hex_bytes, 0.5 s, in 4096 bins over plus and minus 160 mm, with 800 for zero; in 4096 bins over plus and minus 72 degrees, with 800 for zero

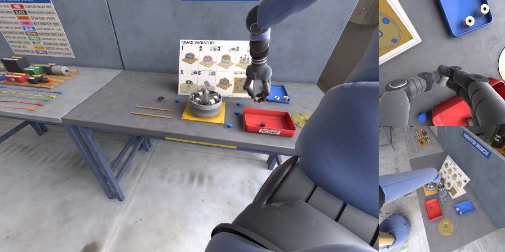R 337 419 750, 23 97 10, 77 -11 -63, 4, tips 0 -16 175, 15 1 174, -15 20 178. Base. Head -43 39. Camera 483, 0 63 78, 100 0 0

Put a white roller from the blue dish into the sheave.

5B64CE53489B86F3D3FFF800800800800800800800800800800800800800800
